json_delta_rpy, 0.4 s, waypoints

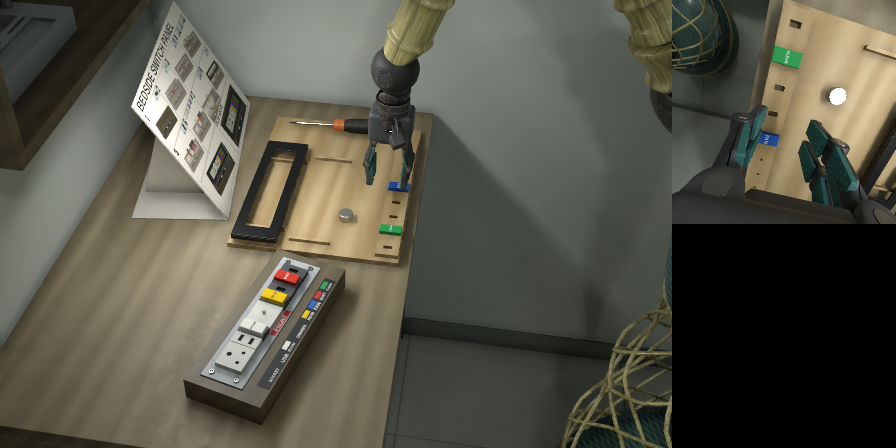R 479 -527 871, 1 0 -100, 84 -55 1, 53. Base. Camera 1052 649 1868, -28 -70 -65, -93 36 0

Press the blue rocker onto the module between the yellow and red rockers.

{"arm": {"position": {"x": -37.3, "y": -26.0, "z": -13.8}, "rotation": {"roll": -0.4, "pitch": 0.3, "yaw": 1.6}}}
